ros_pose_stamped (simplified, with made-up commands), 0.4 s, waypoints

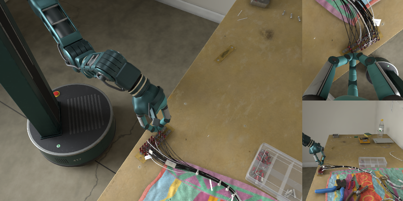R 399 -571 50, 17 -22 -96, -85 46 -26, 0, tips 0 -6 153, 5 3 154, -5 3 152. Camera 290 -931 731, 14 55 -82, 97 -24 0
pose: {position: {x: 0.3987, y: -0.5711, z: 0.0501}, orientation: {x: -0.498, y: 0.855, z: -0.140, w: 0.017}}
gripper: {position: 0.0000}
thumb: {thumb_x: 0.0000, thumb_y: -0.0061, thumb_z: 0.1531}
index: {index_x: 0.0053, index_y: 0.0031, index_z: 0.1540}
middle: {middle_x: -0.0055, middle_y: 0.0032, middle_z: 0.1525}

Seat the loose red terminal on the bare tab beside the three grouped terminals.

pose: {position: {x: 0.3983, y: -0.5710, z: 0.0511}, orientation: {x: -0.498, y: 0.855, z: -0.141, w: 0.018}}
gripper: {position: 0.0392}
thumb: {thumb_x: 0.0000, thumb_y: 0.0215, thumb_z: 0.1340}
index: {index_x: -0.0287, index_y: -0.0169, index_z: 0.1225}
middle: {middle_x: 0.0255, middle_y: -0.0148, middle_z: 0.1244}
